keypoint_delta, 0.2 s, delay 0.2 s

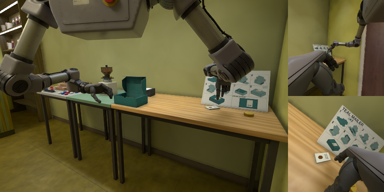R 482 215 937, 0 100 0, 58 0 81, 85, tips 15 -4 124, 25 95 127, 5 98 125, -11 40 67, -27 37 59. L -217 177 785, 57 61 -56, -82 44 -36, 48, tips 15 -16 124, 23 -79 125, 5 -78 125, -14 -79 122, -35 -79 109. Base. Camera 1110, 0 21 98, 100 2 0

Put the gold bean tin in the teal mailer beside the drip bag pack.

R589504467513500499489500499t500510501i501505499m500495500r500500498l500501499 L500500500496502499504498502t500500500i500500500m500500500r500500500l500500500
